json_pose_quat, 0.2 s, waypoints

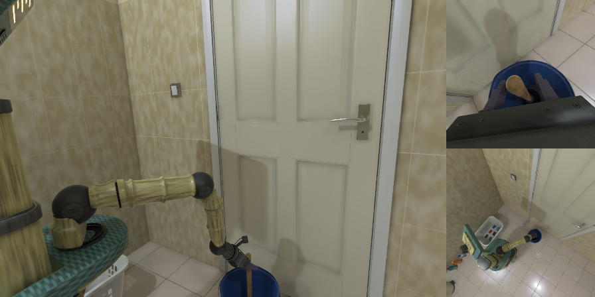R 624 -278 376, 63 -35 -69, -49 -87 -1, 58. Camera -251 -737 1143, 81 54 -21, 54 -84 -5
{"arm": {"position": [0.624, -0.278, 0.376], "rotation": [0.096, 0.889, -0.234, 0.381], "gripper": 0.058}}

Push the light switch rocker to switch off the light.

{"arm": {"position": [0.622, -0.275, 0.377], "rotation": [0.096, 0.890, -0.232, 0.381], "gripper": 0.075}}
